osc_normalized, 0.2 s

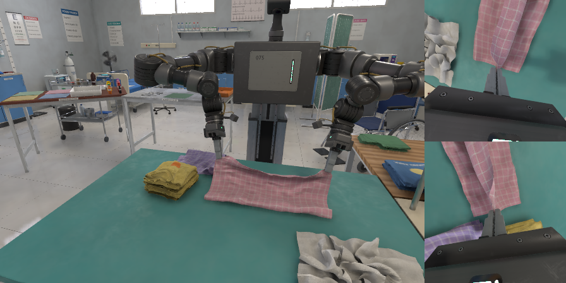R 431 -190 888, 41 21 -89, 91 -12 39, 2. L 460 196 887, 38 -23 -90, -92 3 -39, 2. Base. Camera 1242 -55 1277, -91 -18 -37, -19 98 0

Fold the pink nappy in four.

[-0.060, 0.004, -0.140, -0.020, -0.040, -0.008, 0.97, -0.062, 0.001, -0.139, -0.008, -0.039, -0.004, 1.00, 0.000, 0.000, 0.000]
